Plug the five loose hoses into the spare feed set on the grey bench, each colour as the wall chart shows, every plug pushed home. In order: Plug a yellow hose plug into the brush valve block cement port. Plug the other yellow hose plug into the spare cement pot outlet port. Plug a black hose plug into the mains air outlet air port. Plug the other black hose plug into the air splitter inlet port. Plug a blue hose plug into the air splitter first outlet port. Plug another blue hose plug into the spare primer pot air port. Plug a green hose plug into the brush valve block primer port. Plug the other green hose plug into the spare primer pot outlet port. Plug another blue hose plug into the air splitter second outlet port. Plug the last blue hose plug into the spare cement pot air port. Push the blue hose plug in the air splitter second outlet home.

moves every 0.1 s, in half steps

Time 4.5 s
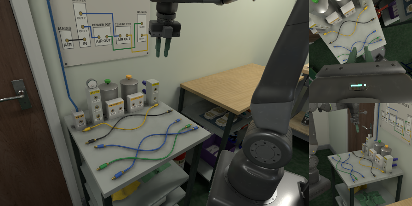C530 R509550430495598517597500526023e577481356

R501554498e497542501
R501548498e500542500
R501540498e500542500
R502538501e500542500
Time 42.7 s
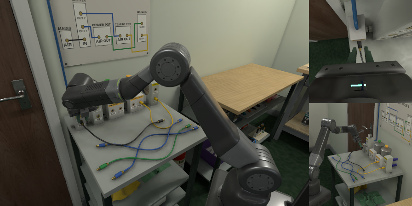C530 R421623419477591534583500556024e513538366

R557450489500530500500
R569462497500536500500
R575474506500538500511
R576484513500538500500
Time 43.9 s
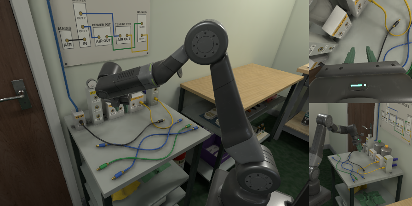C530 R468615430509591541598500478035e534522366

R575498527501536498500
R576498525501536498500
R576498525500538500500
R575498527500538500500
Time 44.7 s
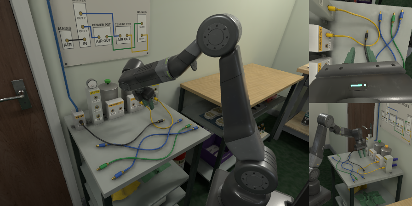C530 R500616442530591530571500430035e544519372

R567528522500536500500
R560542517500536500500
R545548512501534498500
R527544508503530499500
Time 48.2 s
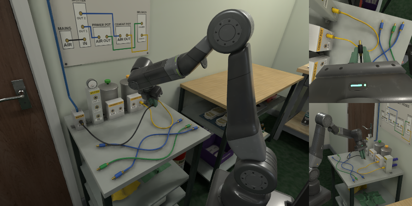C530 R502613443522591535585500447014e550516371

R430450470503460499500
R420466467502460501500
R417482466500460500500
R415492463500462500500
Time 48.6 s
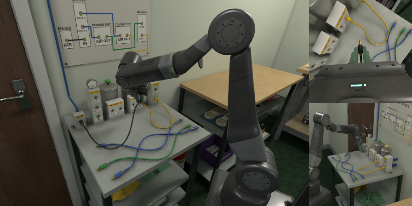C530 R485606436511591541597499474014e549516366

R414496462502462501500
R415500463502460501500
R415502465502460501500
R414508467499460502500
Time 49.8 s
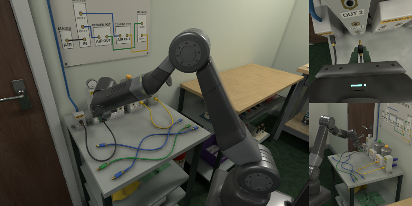C530 R441629427475589538583500556014e525528368

R494522504500484500500
hold
hold
hold
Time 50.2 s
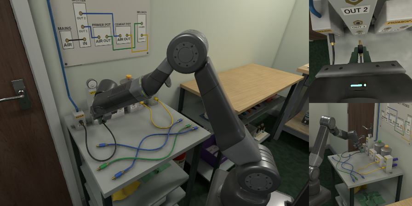C530 R441631427473589536580500560014e524529369

R492496516
R485496531
R483498530
R486496521501498503500
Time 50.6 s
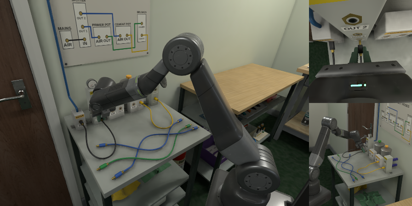C530 R437631432473589536580500560014e522532371

R488496517
R489498517502500501500
R489498519
R486498521
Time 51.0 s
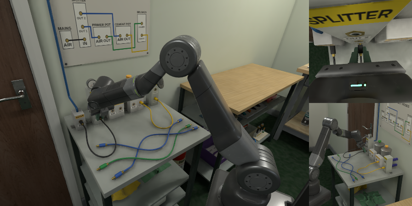C530 R435631435473589536580499560014e520533373

R485498524503500503500
R486498522504500506500
R483498524
R483498524
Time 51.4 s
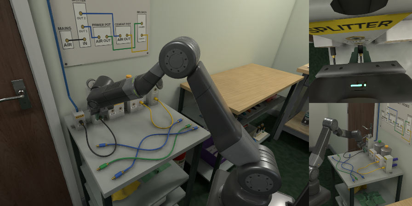C530 R435631435473589536580500560014e519535373

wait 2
R490498516503500503500
R498498506
R502498501501500503500
R506498496500500500500
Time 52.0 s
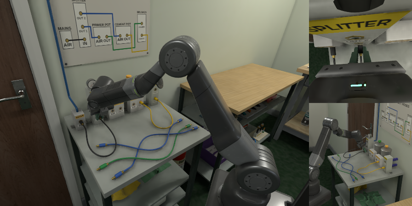C530 R435631435472589536580500560014e520534373

hold
R507496498
hold
hold
R508498496500500500510
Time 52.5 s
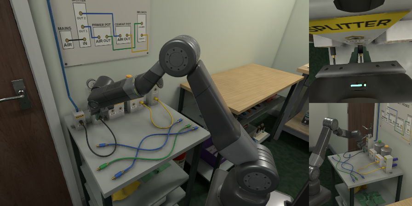C530 R435631435472589536580500561014e520533373

hold
hold
hold
R503496497
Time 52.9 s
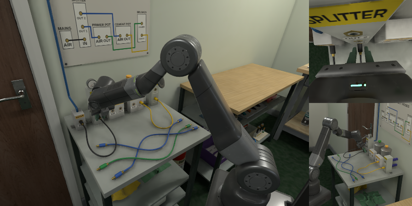C530 R436631435472589536579500561024e521533373

R500498500
R503490497
R510472489
R516458480500492500500
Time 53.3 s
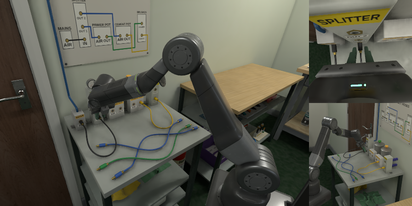C530 R437627433472589536579500561024e522532372

R518456474500478500500
R517462470500468500500
R519466464498464499500
R521470461499462497511
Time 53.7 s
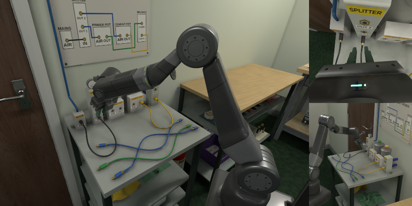C530 R440620426465589528563500578024e530525369

R522476457499462497500
R521482454500462500500
R521484454500462500500
R520486452498462499500
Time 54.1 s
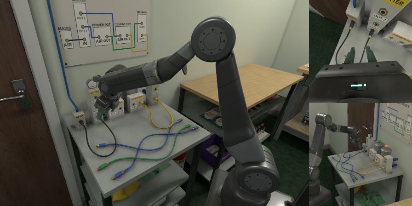C530 R444616417459590517538500592035e538520366

R518490451499462497500
R516494450499462497500
R514502450501462498500
R513510452500462500500
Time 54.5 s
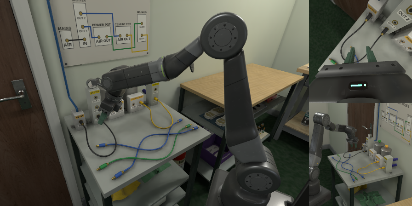C530 R447616406457590505511499599035e543518363

R511522457498462499500
R511532464498462499500
R510540472501462498500
R510540478501466498500
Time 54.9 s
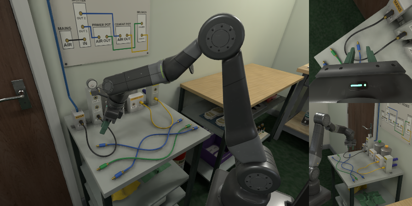C530 R449623399458591493483500599035e542518364

R509538482500470500500
R507528488500478500500
R504514495
hold
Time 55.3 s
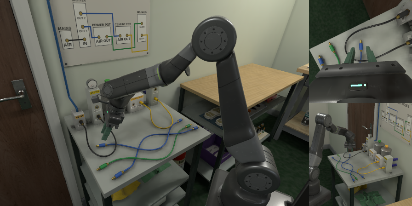C530 R450628397460591488471500596035e539520366

hold
R499516497500502500500
R494534498500504500500
R492546497500506500500
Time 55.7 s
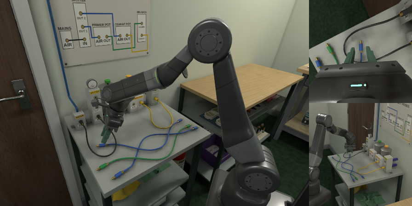C530 R449633397459591489473500596035e536521366

R494544498500508500500
R499540497500508500500
R501534498
R502520501
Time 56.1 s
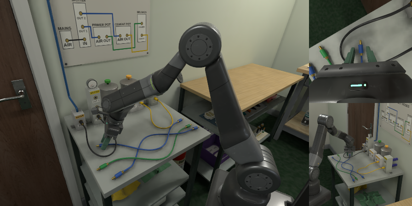C530 R448642397459591490477500597035e531524367

R502506501500502500500
R502502501
R502502501500500500465
hold
hold
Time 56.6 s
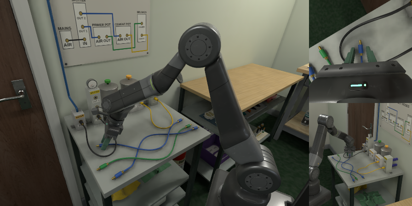C530 R448642397459591490477500597035e531525367

hold
hold
hold
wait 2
R501482504500506500500
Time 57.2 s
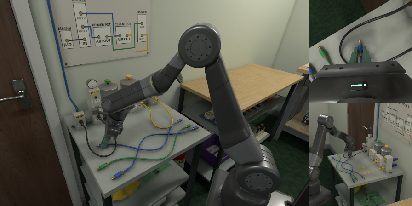C530 R448642397459591490477500597014e531525367

R499462508500512500500
R498446510500522500500
R498444510500532500500
R500444513502538501500
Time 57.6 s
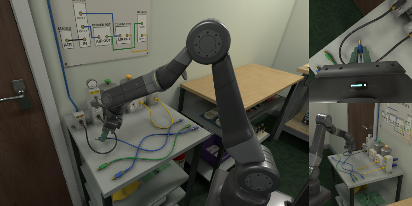C530 R448632399458591497493500600014e536521365

R499446515502540501500
R500448519500540500500
R499450525500538500500
R499454532500538500500
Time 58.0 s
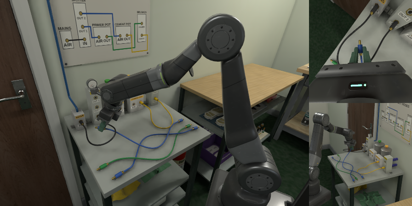C530 R447621403459591509522500598014e541518362

R498458535499540502500
R498466542500540500500
R498476548500538500500
R494488553500538500500
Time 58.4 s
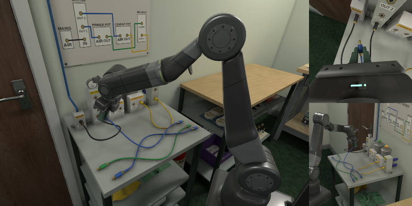C530 R446614412463591520549500587014e541518362

R490498552500540500500
R484508550502540501500
R481512546502538501500
R481516540500532500500
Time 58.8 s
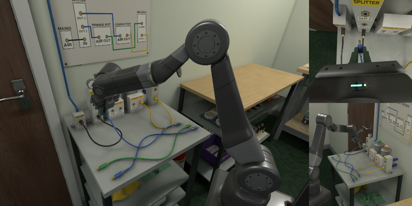C530 R443616423471591530572500570014e533523366

R486516533500526500500
R491508518500516500500
hold
R503498499
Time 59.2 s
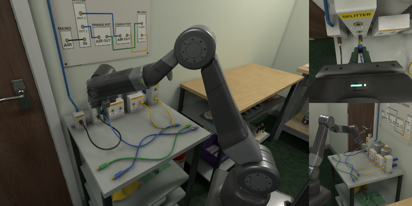C530 R440618427475591533580500560014e529526368

hold
hold
R493498514
R484496526
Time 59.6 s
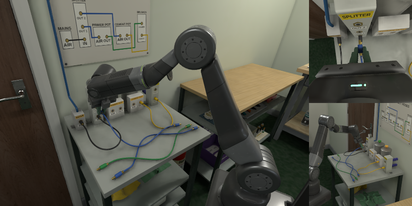C530 R440618428475591534580500560014e528527368

R482498527
R486496521
R489498517501502503500
R489498517
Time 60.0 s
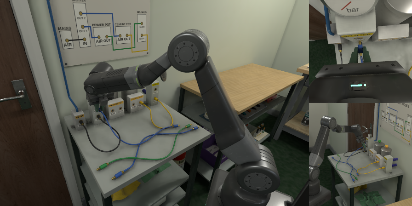C530 R437618433475591533580500560014e525529371

R487498519
R486498521504498501500
R483498524
R484498522503500503500
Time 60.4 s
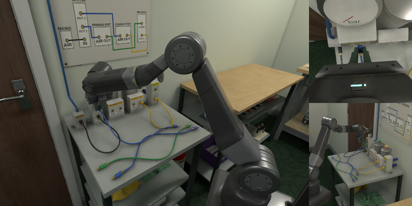C530 R435618435476591534580499560014e523531372

R483498524504500506500
hold
R481498523
R484498522
R489498513
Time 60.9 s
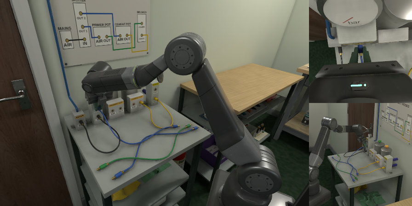C530 R435618435476591533580499559014e522532373

R496498505503500503500
R502498501501500503500
R506498496499500502500
hold
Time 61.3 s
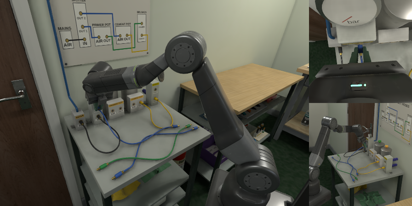C530 R435618435475591533580500560014e524530372

R505498498500500500500
hold
hold
R506498496499500497510
hold
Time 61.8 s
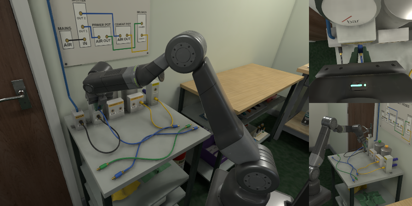C530 R435618435475591534580500560014e524530372

R506498496500500500500
hold
R506486494
R511468487498502499500
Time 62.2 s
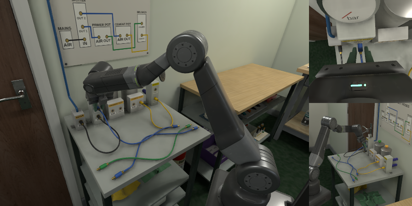C530 R436617434475591534580500560024e525530371

R524454481500510500500
R538452478500522500500
R552462479500532500500
R564476483500536500500
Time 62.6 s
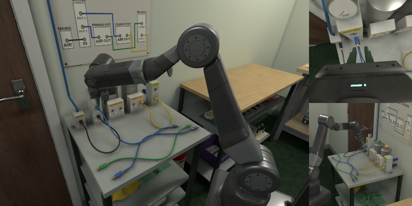C530 R443608430480591537588500548024e531524367

R570490489500538500511
R572498494500538500500
R573500499500538500500
R571500502500538500500
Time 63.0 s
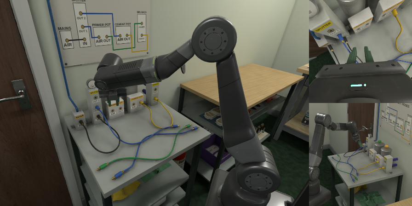C530 R458607428491591541598501521032e539520364

R573502505501538498500
R573504505501538498500
R573502505500538500500
R572502507500536500500
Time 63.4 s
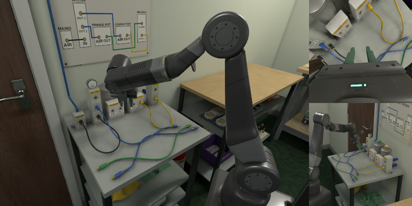C530 R473607430503591542600500493035e545517364

R572504507500536500500
R572504507500538500500
R571502504500538500500
R572502507500538500500
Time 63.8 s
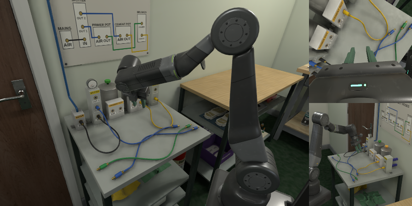C530 R488608431514591540594501466035e550515364

R572504507500538500500
R572504507500538500500
R573502505501538498500
R573504505501538498500
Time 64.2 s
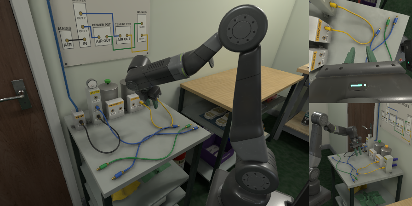C530 R503609433524591534581501441035e555513364

R570508506500538500500
R568514505500536500500
R564524504500536500500
R560534505500538500500
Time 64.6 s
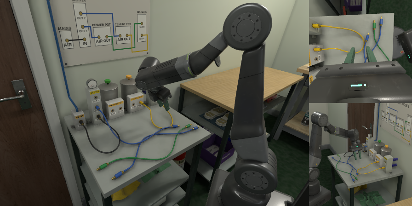C530 R518613434533591526562501421035e558513366

R552544504501538498500
R540554500499538497500
R530556500500534500500
R519548500500530500500
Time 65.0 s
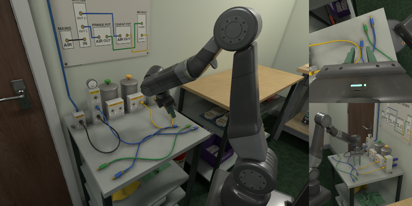C530 R527624434539591516538500407035e554515372

R511532498500520500500
R505514498500510500500
hold
hold
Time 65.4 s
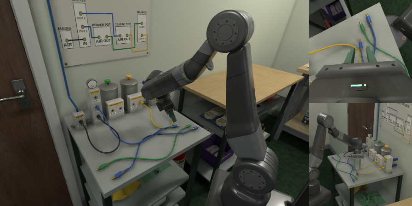C530 R528628434541591512529500404035e551516374

hold
R518506504499498502487
R533514508
R531526507499496502500
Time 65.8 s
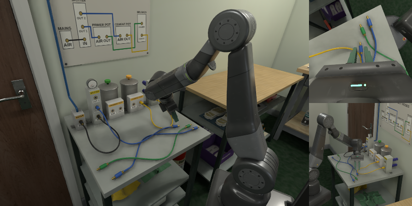C530 R532630436540591512530500404022e553516375

R518536502501496503500
R506544500501496503500
R501544498499496502500
R491536497
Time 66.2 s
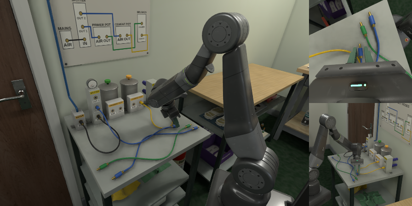C530 R534640436538591513532500405022e550518378

R485524495499498502500
R489512494
hold
R499502497500500500479
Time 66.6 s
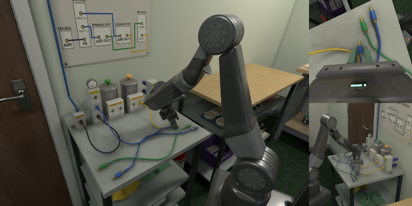C530 R532642435538592513533500406021e547519379

hold
hold
R499502497499500502500
hold
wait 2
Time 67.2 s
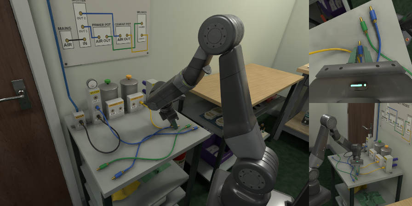C530 R532642435538592513533500406014e547519379

hold
hold
hold
R494478498499494502500
R490452498500488500500
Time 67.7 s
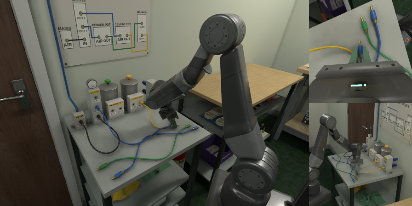C530 R531639435537592514536500407013e548519378

R487432500500478500500
R485426501501466498500
R481424500503462499500
R477426498503462499500
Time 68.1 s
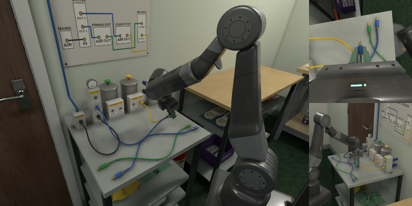C530 R527623435533591524557500418013e556514370

R468430499500462500500
R460436498500462500500
R449446499501462498500
R441454498501462498500
